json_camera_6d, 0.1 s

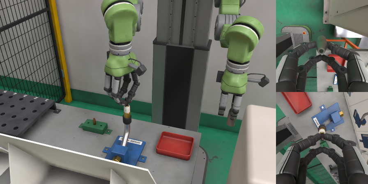R -46 18 789, 0 84 54, -71 38 -60, 3, tips 19 -8 146, 18 11 145, -18 4 145, -18 -4 145. L 278 62 828, 1 84 54, -32 51 -80, 19, tips 17 16 145, 18 -19 145, -18 -4 145, -18 5 145. Base. Camera 627, -1 -84 -54
{"right": {"position": [-0.046, 0.018, 0.789], "rotation": [0.709, 0.380, -0.594, -0.705, 0.383, -0.597], "gripper": 0.003, "thumb": [0.019, -0.008, 0.146], "index": [0.018, 0.011, 0.145], "middle": [-0.018, 0.004, 0.145], "ring": [-0.018, -0.004, 0.145]}, "left": {"position": [0.278, 0.062, 0.828], "rotation": [0.947, 0.168, -0.274, -0.321, 0.512, -0.796], "gripper": 0.019, "thumb": [0.017, 0.016, 0.145], "index": [0.018, -0.019, 0.145], "middle": [-0.018, -0.004, 0.145], "ring": [-0.018, 0.005, 0.145]}, "base": [0.000, 0.000, 0.000]}

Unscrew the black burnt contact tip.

{"right": {"position": [-0.049, 0.019, 0.786], "rotation": [0.817, 0.310, -0.486, -0.577, 0.442, -0.687], "gripper": 0.000, "thumb": [0.018, 0.026, 0.122], "index": [0.018, -0.033, 0.111], "middle": [-0.018, -0.038, 0.108], "ring": [-0.018, 0.038, 0.108]}, "left": {"position": [0.278, 0.062, 0.828], "rotation": [0.947, 0.167, -0.275, -0.321, 0.512, -0.797], "gripper": 0.004, "thumb": [0.018, -0.018, 0.125], "index": [0.019, 0.029, 0.112], "middle": [-0.018, 0.039, 0.106], "ring": [-0.018, -0.039, 0.106]}, "base": [0.000, 0.000, 0.000]}
